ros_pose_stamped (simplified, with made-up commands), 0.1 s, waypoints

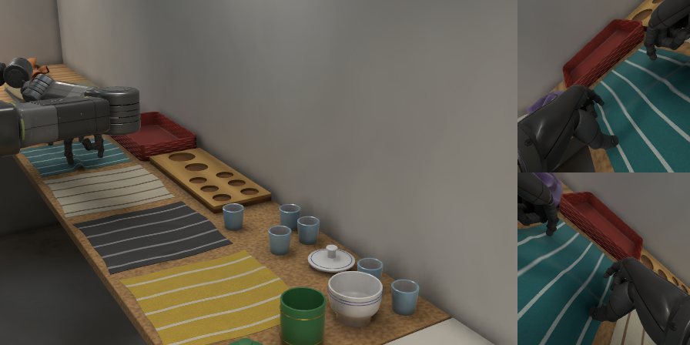R 498 91 24, 2 7 -100, 99 -15 1, 45, tips 15 6 124, 15 88 125, 6 44 75, -10 40 66, -21 39 60. L 543 262 24, -3 -6 -100, -91 42 0, 46, tips 15 -4 125, 15 -88 125, 6 -44 74, -10 -40 66, -22 -39 59. Base. Camera -380 -1375 602, 68 65 -35, 69 -72 0
right_pose: {position: {x: 0.4979, y: 0.0912, z: 0.0245}, orientation: {x: -0.758, y: -0.651, z: -0.031, w: 0.022}}
right_gripper: {position: 0.0449}
right_thumb: {thumb_x: 0.0151, thumb_y: 0.0061, thumb_z: 0.1244}
right_index: {index_x: 0.0152, index_y: 0.0882, index_z: 0.1255}
right_middle: {middle_x: 0.0060, middle_y: 0.0438, middle_z: 0.0747}
right_ring: {ring_x: -0.0098, ring_y: 0.0399, ring_z: 0.0658}
right_little: {little_x: -0.0213, little_y: 0.0392, little_z: 0.0595}
left_pose: {position: {x: 0.5428, y: 0.2622, z: 0.0236}, orientation: {x: 0.539, y: -0.842, z: 0.017, w: 0.031}}
left_gripper: {position: 0.0465}
left_thumb: {thumb_x: 0.0153, thumb_y: -0.0045, thumb_z: 0.1247}
left_index: {index_x: 0.0152, index_y: -0.0883, index_z: 0.1255}
left_middle: {middle_x: 0.0059, middle_y: -0.0437, middle_z: 0.0743}
left_ring: {ring_x: -0.0098, ring_y: -0.0401, ring_z: 0.0660}
left_little: {little_x: -0.0216, little_y: -0.0395, little_z: 0.0594}
base: {forward: 0.0000, left: 0.0000, turn_left: 0.000}

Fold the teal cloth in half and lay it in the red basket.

right_pose: {position: {x: 0.4977, y: 0.0906, z: 0.0213}, orientation: {x: -0.762, y: -0.646, z: -0.035, w: 0.028}}
right_gripper: {position: 0.0438}
right_thumb: {thumb_x: 0.0151, thumb_y: 0.0068, thumb_z: 0.1244}
right_index: {index_x: 0.0152, index_y: 0.0864, index_z: 0.1254}
right_middle: {middle_x: 0.0060, middle_y: 0.0438, middle_z: 0.0746}
right_ring: {ring_x: -0.0099, ring_y: 0.0400, ring_z: 0.0656}
right_little: {little_x: -0.0206, little_y: 0.0391, little_z: 0.0598}
left_pose: {position: {x: 0.5418, y: 0.2617, z: 0.0212}, orientation: {x: 0.550, y: -0.834, z: 0.024, w: 0.033}}
left_gripper: {position: 0.0446}
left_thumb: {thumb_x: 0.0153, thumb_y: -0.0035, thumb_z: 0.1247}
left_index: {index_x: 0.0153, index_y: -0.0873, index_z: 0.1255}
left_middle: {middle_x: 0.0069, middle_y: -0.0437, middle_z: 0.0743}
left_ring: {ring_x: -0.0098, ring_y: -0.0406, ring_z: 0.0663}
left_little: {little_x: -0.0215, little_y: -0.0386, little_z: 0.0593}
base: {forward: -0.0007, left: 0.0000, turn_left: 0.000}
